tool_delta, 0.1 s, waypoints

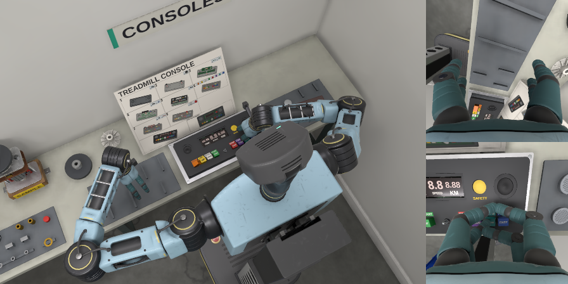R 136 1365 612, -12 97 20, 89 2 45, 0, tips 19 -6 126, 19 3 123, -19 -18 111, -19 -20 132. L -291 1305 397, 0 100 0, -68 0 73, 112, tips 19 66 131, 19 -66 131, -19 -66 131, -19 66 131. Base. Camera 1435, 0 92 38, 100 0 0

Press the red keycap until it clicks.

R498441486499501499500t500501500i500498499m500519515r500525490 L498499499500500500500t500500500i500500500m500500500r500499501 B500499499
